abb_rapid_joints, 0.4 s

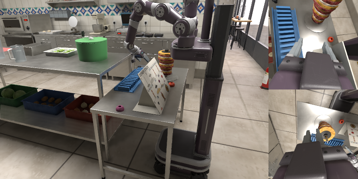R joints 78 3 -2 129 0 45 79, 123 -476 1163, 2 -8 -100, -39 92 -8, 21. L joints -17 57 11 93 -112 -52 31, 391 -87 936, -30 -68 -67, -94 32 9, 71. Torso joints 794. Base. Camera -49 1300 1328, 33 -85 -41, -94 -35 -3
T_ROB_R: MoveAbsJ [78.1,2.9,-2.1,129.4,0.4,45.2,79.0], vmax, fine, tool0;
T_ROB_R: g_MoveTo 20.5;
T_ROB_L: MoveAbsJ [-17.4,57.0,11.1,92.7,-111.9,-52.4,31.3], vmax, fine, tool0;
T_ROB_L: g_MoveTo 71.2;
Set_torso [794.3];
Set_base [0.0,0.0,0.0];

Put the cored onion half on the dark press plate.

T_ROB_R: MoveAbsJ [78.1,2.2,-0.7,128.6,0.3,45.2,79.0], vmax, fine, tool0;
T_ROB_L: MoveAbsJ [0.6,63.8,7.7,99.8,-108.7,-49.4,20.3], vmax, fine, tool0;
T_ROB_L: g_MoveTo 81.2;
Set_base [0.2,-0.1,0.0];
